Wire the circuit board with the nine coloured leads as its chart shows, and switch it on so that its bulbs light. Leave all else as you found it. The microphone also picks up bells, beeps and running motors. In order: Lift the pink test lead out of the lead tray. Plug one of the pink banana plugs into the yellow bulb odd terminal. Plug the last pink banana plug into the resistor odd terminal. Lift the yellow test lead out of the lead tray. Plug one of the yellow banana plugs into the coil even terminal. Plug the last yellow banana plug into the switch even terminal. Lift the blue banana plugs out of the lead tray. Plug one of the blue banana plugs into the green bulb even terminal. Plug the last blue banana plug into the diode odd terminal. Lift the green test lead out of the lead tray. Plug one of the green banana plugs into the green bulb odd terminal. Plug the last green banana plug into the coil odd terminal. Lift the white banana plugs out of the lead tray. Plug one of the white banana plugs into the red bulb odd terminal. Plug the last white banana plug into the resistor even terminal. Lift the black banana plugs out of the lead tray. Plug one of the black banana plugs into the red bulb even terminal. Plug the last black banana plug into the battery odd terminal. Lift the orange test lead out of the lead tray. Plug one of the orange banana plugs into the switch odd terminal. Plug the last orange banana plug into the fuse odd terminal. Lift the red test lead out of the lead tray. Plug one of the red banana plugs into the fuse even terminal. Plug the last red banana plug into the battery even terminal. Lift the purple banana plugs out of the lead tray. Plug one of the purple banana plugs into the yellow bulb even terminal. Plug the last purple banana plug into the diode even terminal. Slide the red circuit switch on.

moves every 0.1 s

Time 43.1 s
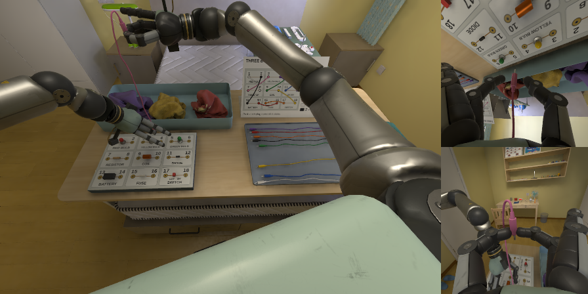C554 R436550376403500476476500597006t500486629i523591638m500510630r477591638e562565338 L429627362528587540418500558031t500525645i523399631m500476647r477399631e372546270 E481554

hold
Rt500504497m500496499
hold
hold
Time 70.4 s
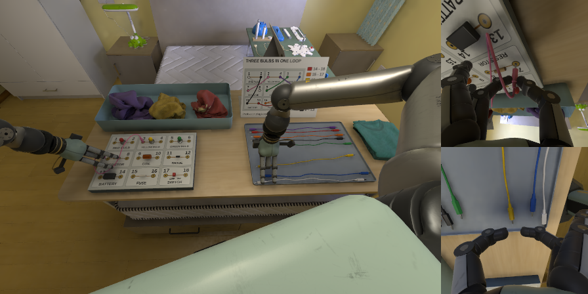C554 R544657343500600495507495400019t500481629i523601631m500517631r477601631e604550324 L373652350527589537415504552004t500512644i523422645m500490646r477421645e362557253 E481554

L503504502
R500499499 L502504502
L501505500
L500505499
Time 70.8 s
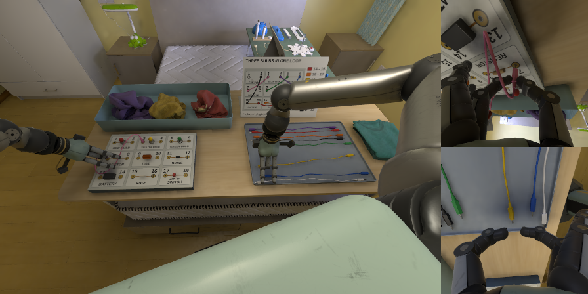C554 R543657343500600495507495400019t500481629i523601631m500517631r477601631e604550324 L374654351527589537415504552004t500512644i523422645m500490646r477421645e362558255 E481554

L500504498
hold
R500500500
hold
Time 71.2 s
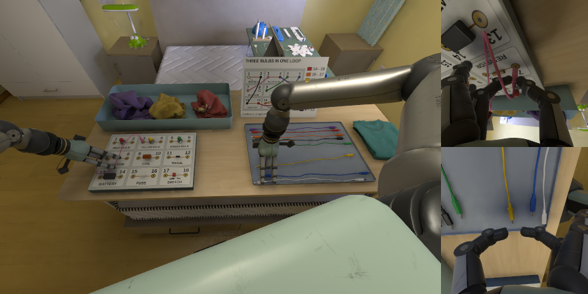C554 R543657343500600495507495400019t500481629i523601631m500517631r477601631e604550324 L374654351527589537415504552004t500511644i523422645m500490646r477421645e362558255 E481554

hold
L500504498
L500507498
L500509498
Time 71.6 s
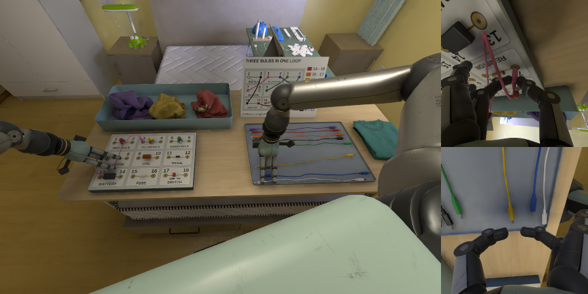C554 R543657343500600495507495400019t500481629i523601631m500517631r477601631e604550324 L374655351527589537415504552004t500511644i523422645m500490646r477421645e363559255 E481554

L500510497
L500512496
L499514496
hold
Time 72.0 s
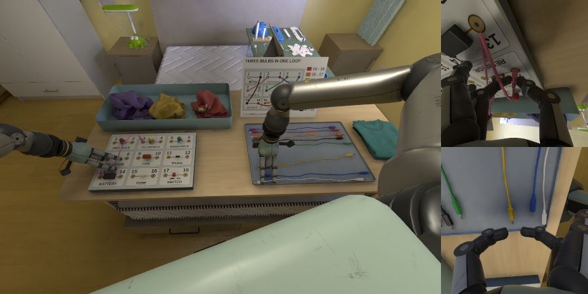C554 R543657343500600495507495400019t500481629i523601631m500517631r477601631e604550324 L374657351527589538415504552004t500511644i523422645m500490646r477421645e362560256 E481554

hold
R499505500 L500508497t500484492m500526486
R498511500 L500507497t500495498m500510497
R498519501501501499500 L500503498t500501500m500500501
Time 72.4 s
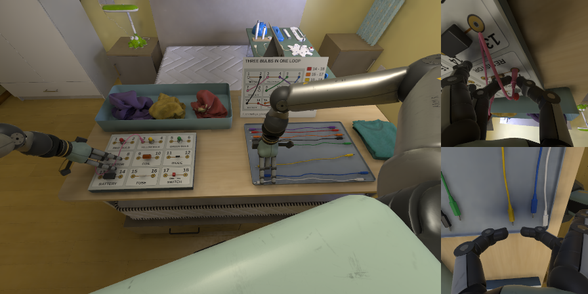C554 R543660344500600495507495400019t500481629i523601631m500517631r477601631e603551325 L373657352527589538415504552004t500511644i523422645m500489646r477421645e362560256 E481554

R498524501501502499500 L501499498m500499500
R498523500 L501493499t500501500
R499518499500501500500 L501484499m500500499
R500512499 L500474497t500502500m500498499
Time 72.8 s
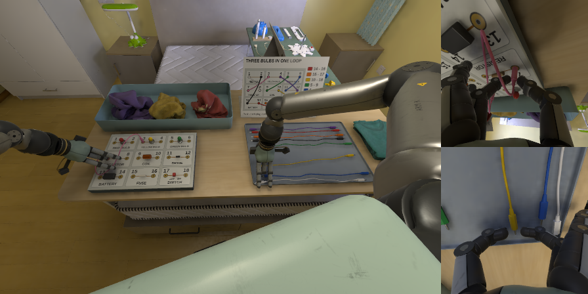C554 R543670343501600495504495400019t500481629i523601631m500517631r477601631e600556326 L374654351527589537415504552008t500513644i523422645m500487646r477421645e363558254 E482554

R501506499 L499468495t500507500i500492496m500494499r500492496
L498465494t500511501i500484491m500490501r500486492
L498465494t500510501i500483490m500491501r500486492
L498472495i500485490r500489492
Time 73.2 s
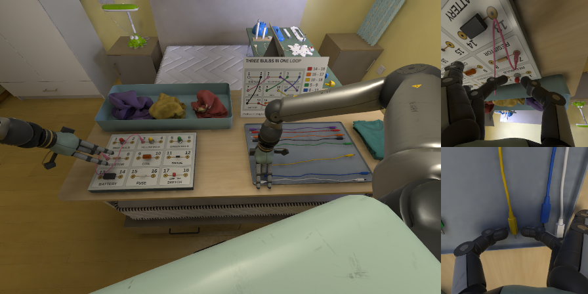C554 R543671344501600495504495400019t500481629i523601631m500517631r477601631e600557327 L373640349526589537414504552024t500521644i523409638m500479646r477409639e360552250 E481554

L499482497t500504500i500490492r500491493
L500492498i500493495r500492494
Lr500494495
L500499499t500501500r500497497
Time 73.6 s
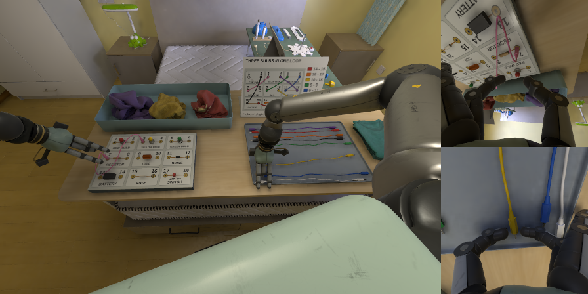C554 R543671344501600496504495400019t500481629i523601631m500517631r477601631e600557326 L373635348527589537415504552031t500525645i523398630m500477647r477399631e360550248 E481554

Li500499499r500498498
Lr500496497
Lr500497498
R501500499t500504500i500502498m500496500r500502498 L500495497t500497500m500504500r500498498
